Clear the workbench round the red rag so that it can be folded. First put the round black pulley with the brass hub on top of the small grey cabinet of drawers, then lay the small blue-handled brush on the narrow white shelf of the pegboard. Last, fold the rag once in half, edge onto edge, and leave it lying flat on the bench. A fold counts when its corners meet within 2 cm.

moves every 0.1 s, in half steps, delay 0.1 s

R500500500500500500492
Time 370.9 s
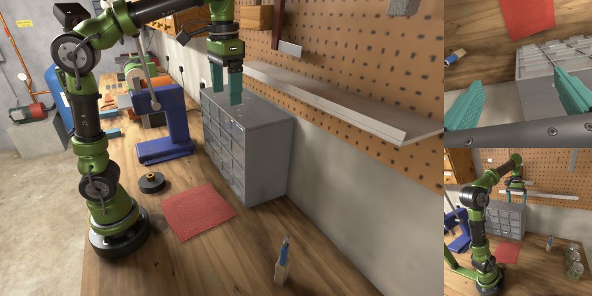C532 R500552389500600500460500592094e429519371

R489512505500502500500
R471532514500504500481
R453550521501506497500
R438564528501510497472
R433572531501512497500
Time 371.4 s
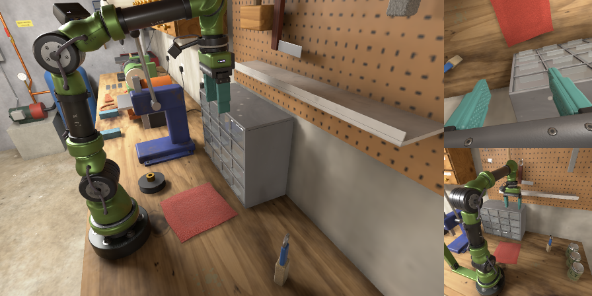C532 R493560393501600500464500593073e422518370

R431574532501510497492
R431574532501510497500
R431572532501510497496
R431572532500512500500
R429574533500512500500
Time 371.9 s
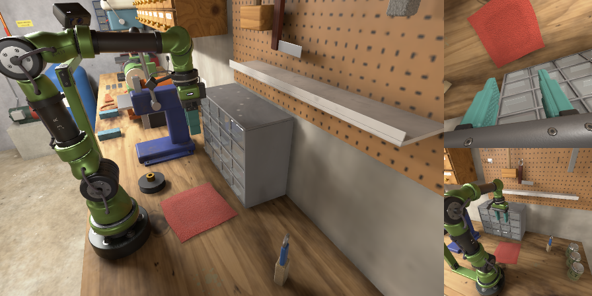C532 R474580402504600500473501596054e405519365

R429574533501510497500
R431572532501510497500
R432572534502510499500
R432574534502512499500
R431574532501512497500
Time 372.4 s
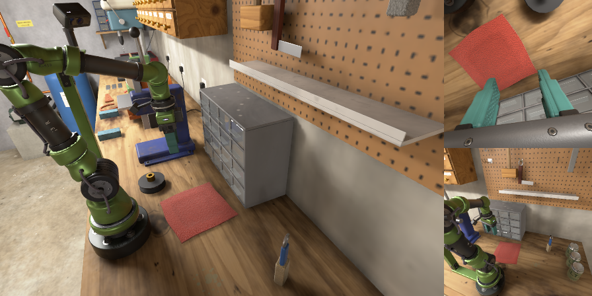C532 R455601411506600500483501599054e396521362

R431572532501510497500
R431572532502510499500
R431574532502510499500
R433572531501512497500
R436570529501512497500
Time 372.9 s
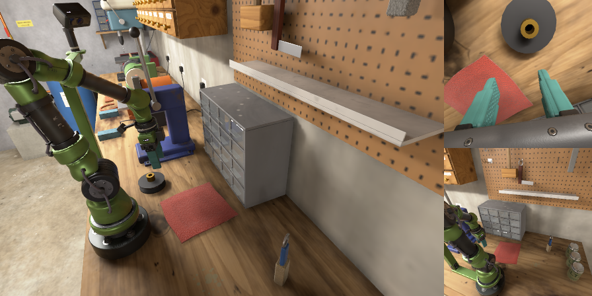C532 R436621420509600500493501600054e397520364

R444560528502508499500
R457544521502506499500
R474526515
hold
R499502503501502502500
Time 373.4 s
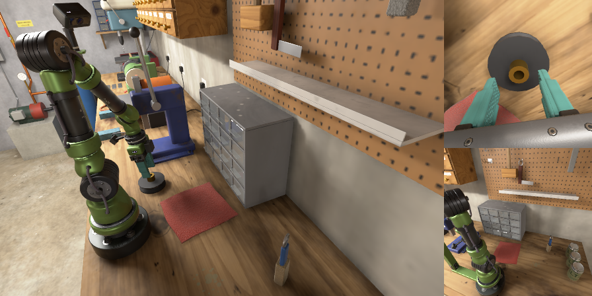C532 R425633425510599499499501600054e412518373

hold
hold
R502512499
R502530499
R500536500e598510536
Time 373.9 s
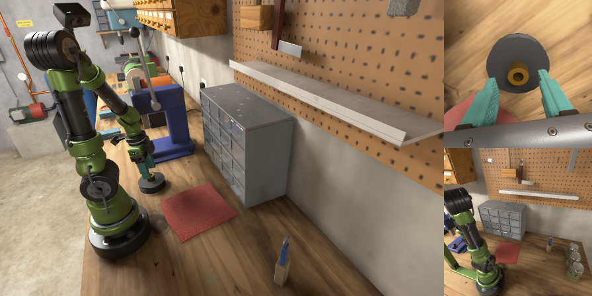C532 R425635425510599500500500600054e415518374

R498532501500500500460e575512534
R498522501500500500460e539510525
R500514500500500500460e516506514
Re507502505
R500502500500500500460
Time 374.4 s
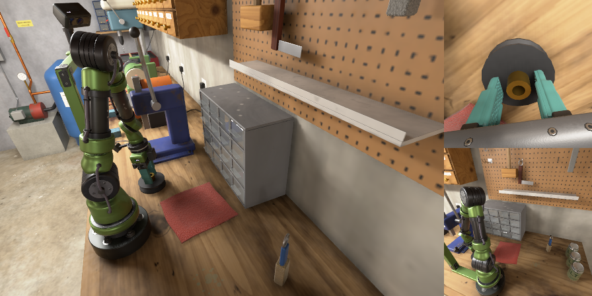C532 R425642425510600500499500600038e432521382

R500500500500500500470
hold
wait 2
R503478501
R504456500
R508446503501500497500e360486447
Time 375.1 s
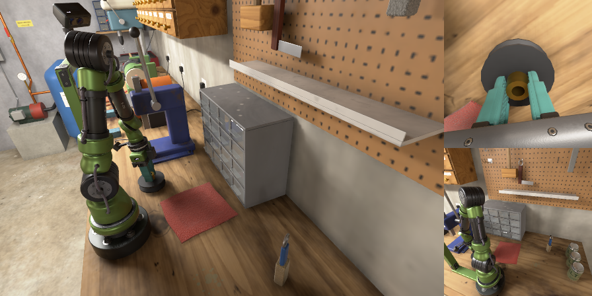C532 R425639425509600500499500600029e430520380

R515434508e345500454
R520420517e388508455
R530412521503498501500e435510463
R543408523504496498500
R551404526
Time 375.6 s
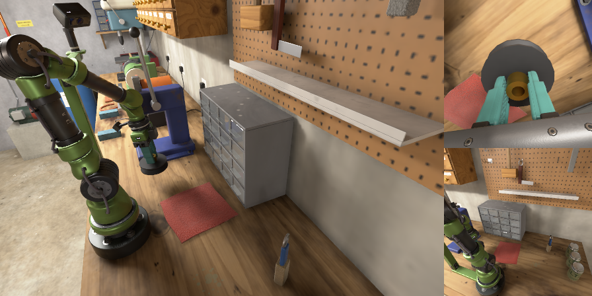C532 R431619428510600501499499600029e401519368

R553406525501498497500
R555406526503498496500
R556408528503498496500
R559410529503498496500
R561412528
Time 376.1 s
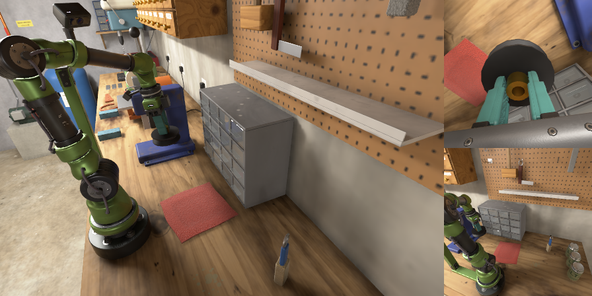C532 R444596434512599503497498600029e400520367

R563414531503498496500
R568418533503496496500
R571422534
R574426537504498498500
R579436541504496496500
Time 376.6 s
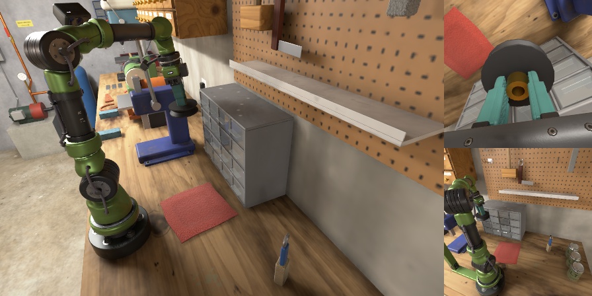C532 R462574442513599504494497600029e415518373

R585446545504496496500
R589460549504496496500
R595476551506496495500
R588494550504496498500
R574508546497496504500
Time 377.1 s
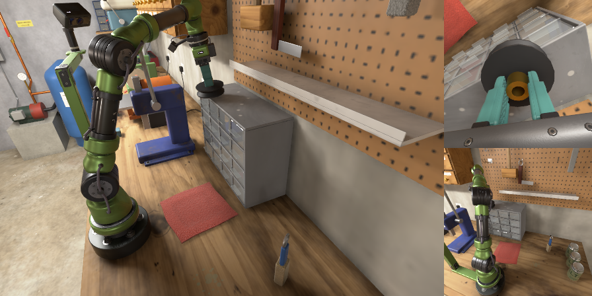C532 R486562455516598508491494599029e440523383

R549516536492498506500
R527516522490498507500
R512510514494500505500
R506506508496500502517
R502504504498500501500
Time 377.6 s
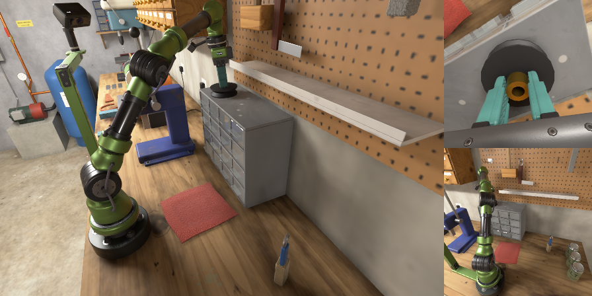C532 R498566463510599502490499599029e454534399

R500502500
hold
hold
hold
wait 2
R482488500506500495500
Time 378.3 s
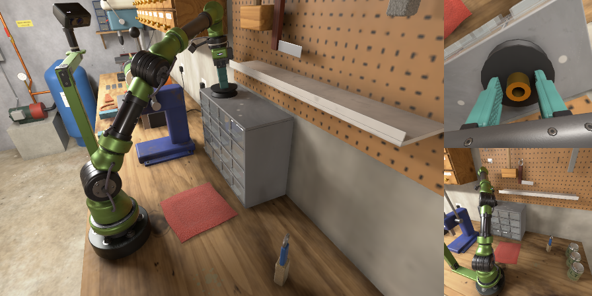C532 R498567463510600501490500599046e454535400

R465478493513498489503
R460484469513494487500
R460498442513490485506
R467508420510488484500
R480518405505486487500
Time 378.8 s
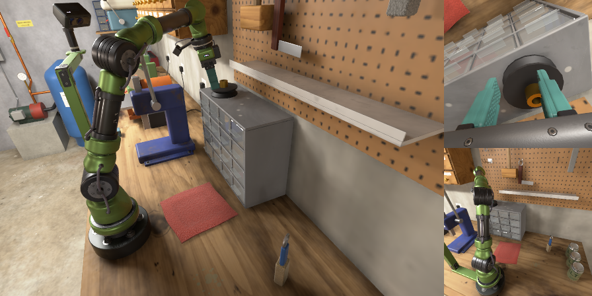C532 R489564454521597512484491598052e442524383

R495526395503486487500
R506528394503486487500
R513530395503486487500
R515530396505488487500
R518530397505488487500
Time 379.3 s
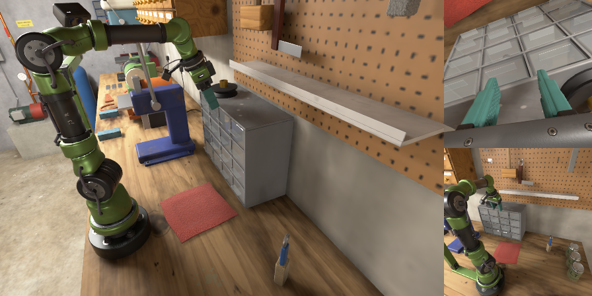C532 R489571426531593519470491595052e409518372

R520532396503488487503
R521532398503488487500
R522532400505490487500e475506495
R523534399505490487500
R525534398502488486500
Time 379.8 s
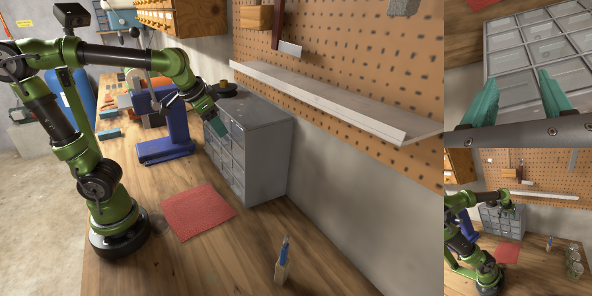C532 R495580398541587528459490591055e396521369

R525532398502488486500
R525532398505488487500
R526534400505488487500
R526536400504490485500
R528536399504490485500
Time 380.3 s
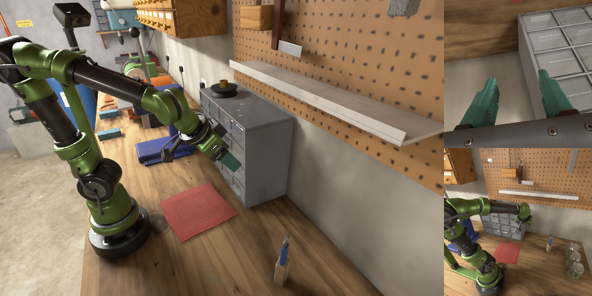C532 R502589371548580536448492585055e400520365

R529538401504488485500
R532538403504486485500
R532540403504486485500
R535542404504486485500
R538546410505484484500e641538464
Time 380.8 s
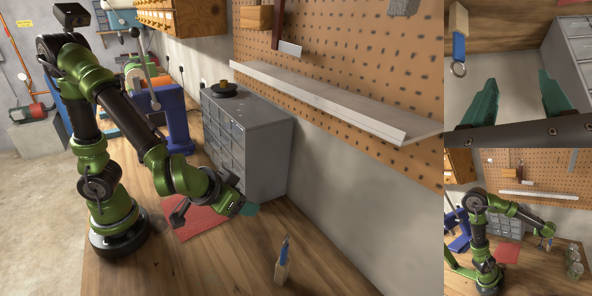C532 R510600344553571546438496578055e427519364

R542552419507482483500
R545558429508482485500
R543554452507482487500
R537544475506484490500
R524528490504490494500
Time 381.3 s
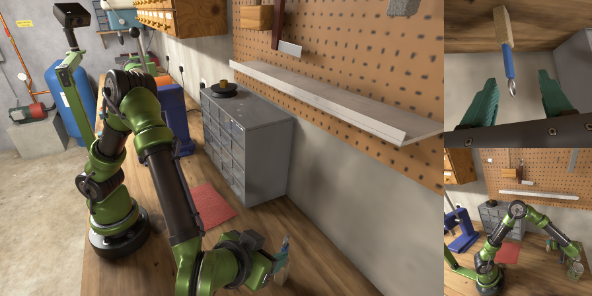C532 R520612326554561559427499568055e459533349

hold
hold
hold
hold
R514510515500500500496
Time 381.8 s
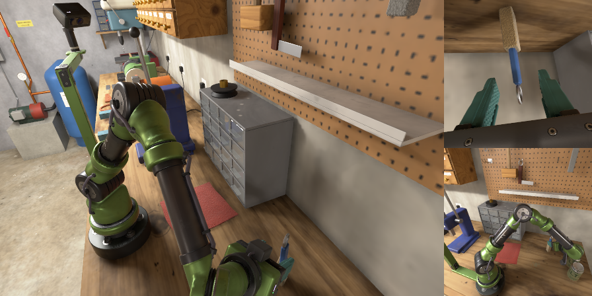C532 R523616325553558562424500565055e463537345

R529522528500500500492
R536526536
R536524536500500500494
R531522531
R522516522500500500460
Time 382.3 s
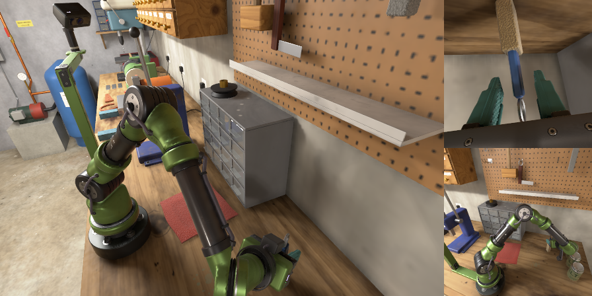C532 R531621333552558562424500565044e467540348

R513510513500500500460
R506506508500500500470
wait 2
R500502500
hold
R500498500
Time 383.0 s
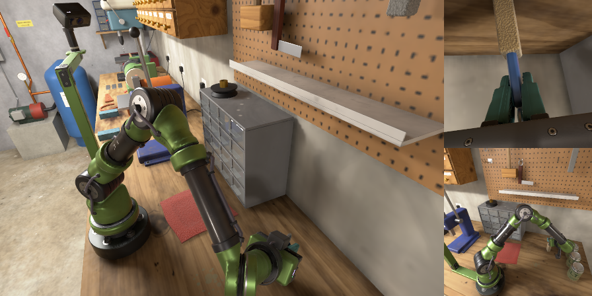C532 R534623335552558562424500565016e469541349

R498474501497500499500
R496442502496500500500
R494418505487496497500e459458534
R490408507479494497500
R487412511471492496500
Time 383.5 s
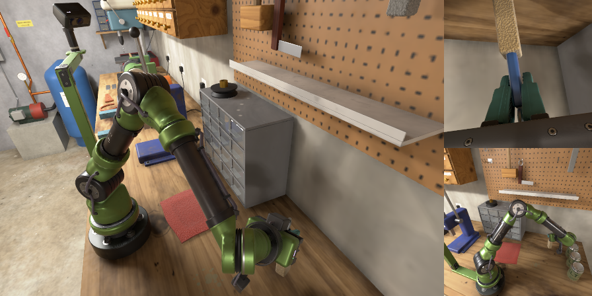C532 R533610336552562559423505563016e463535353

R486420512468492494500
R486424512466490495500
R486424512466490495500
R488422512466490495500
R491422513466492495500
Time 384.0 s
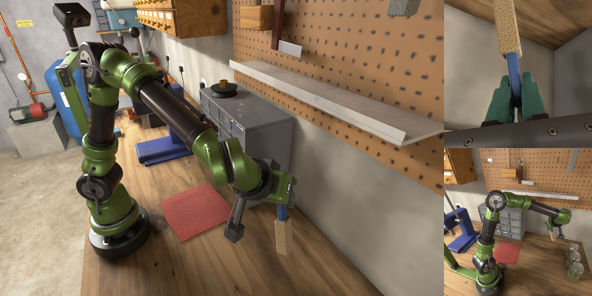C532 R529590339551574543419525553016e445523363

R494422514466492495500
R495422518466492495500
R497422521466492495500
R502420521466492495500
R504418522466492495500
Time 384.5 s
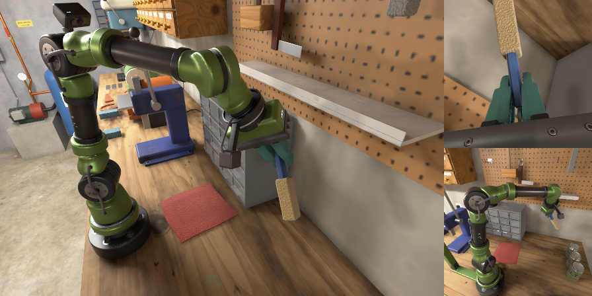C532 R528567344553583519417545533016e428519366

R505418524466492495500
R508420525466492495500
R511420526465490493500
R515420526465490493500
R520422526466492495500
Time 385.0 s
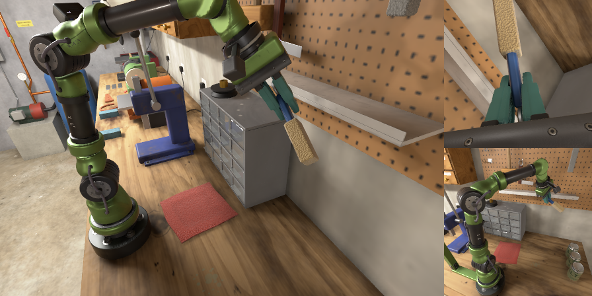C532 R530544351557582497418557510016e423518367

R529430528465490497500
R540438527465488497500
R562460525469486500500
R578486522474486502500
R572516515481490503500
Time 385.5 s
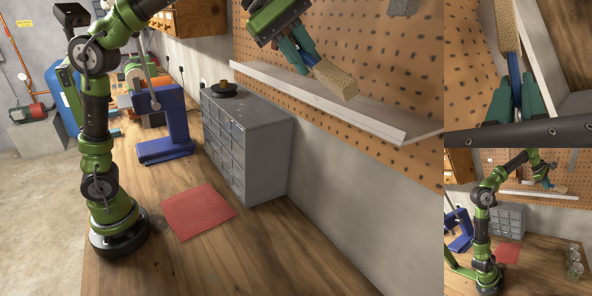C532 R542529358559577478420557483016e436520372

R555536511489494501500
R533538508496496500500
R517530507
R507520505
R504514503
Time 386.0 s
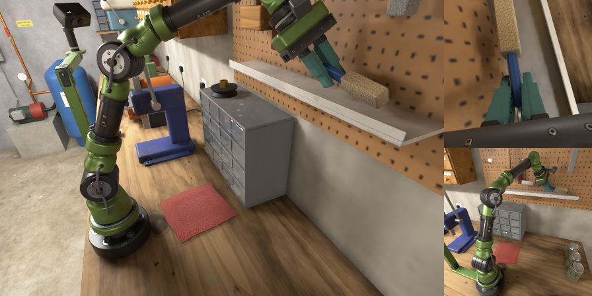C532 R552537360559577475420554476016e447525376

hold
hold
hold
R499500498500500500512
hold
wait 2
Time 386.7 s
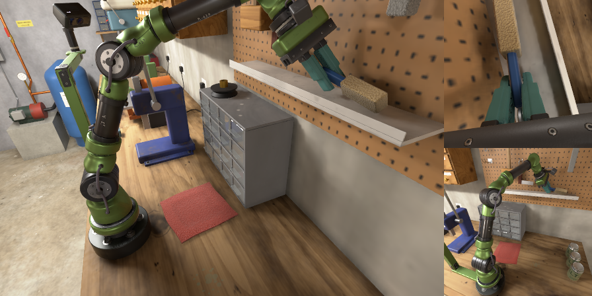C532 R553538360560577476420555476018e447524376

hold
hold
R492488502
R474466506
R453454508503502501500
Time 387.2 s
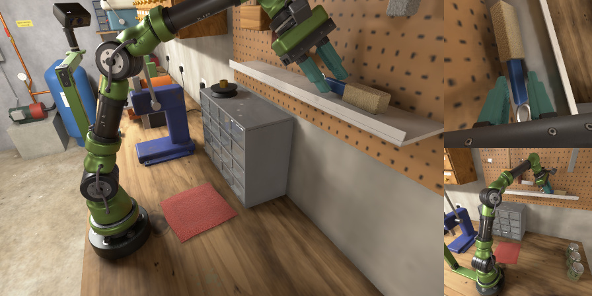C532 R552537361560577476420555476028e446524376

R433458509506508504500
R417486508510516506505
R407526502513524509500
R408558499515530513507
R416578502518530513500
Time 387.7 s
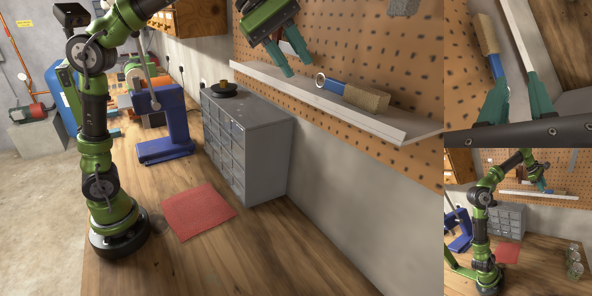C532 R533532362554580475416553488033e432519373

R426590503518530513500
R436596505516530514500
R444598508515528513500
R448600508515526513500
R451602509515526513500
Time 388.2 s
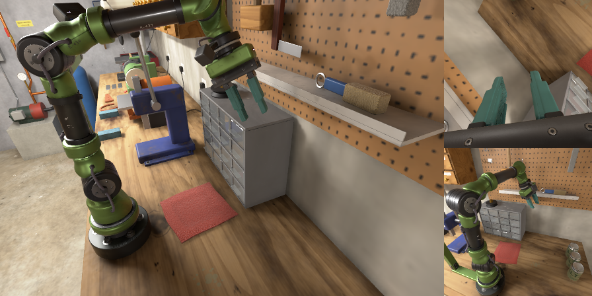C532 R514556363537589475412543520035e417518365

R454604512515526513500
R456604511515526513500
R459604512517528512500
R461604511517528512500
R461604511515528513500
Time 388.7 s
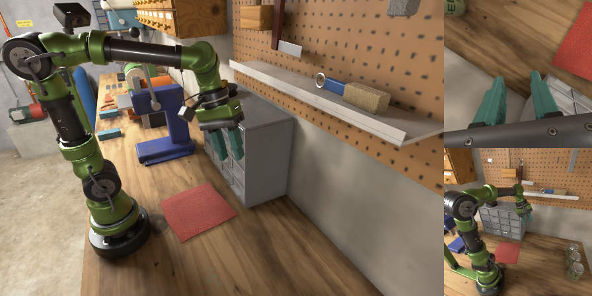C532 R501584366522596481416528547035e413518363

R463604512515528513500
R464604513515526513500
R464604513517526512500
R464604513517528512500
R466602512517528512500
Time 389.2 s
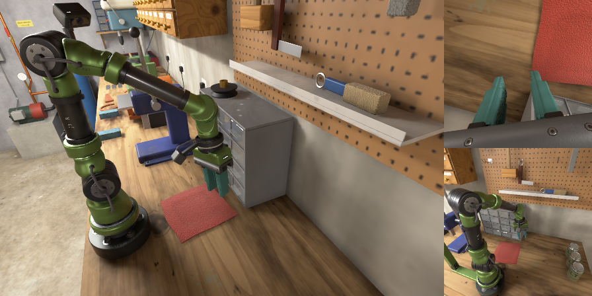C532 R491613370507599492429511570035e420518367

R468598512515526513500
R471586510513524509500
R479564508510518506500e550512529
R487538506506510504500
R495516503
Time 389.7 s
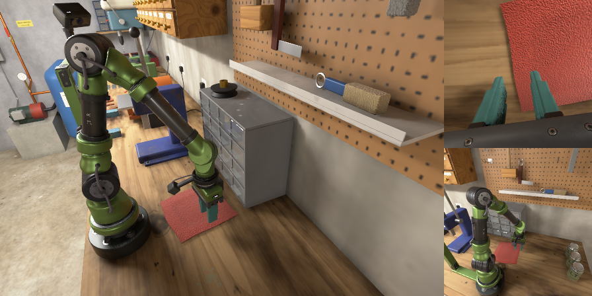C532 R483637373497600505447494585035e435520375

hold
hold
hold
R503520501
R505538502
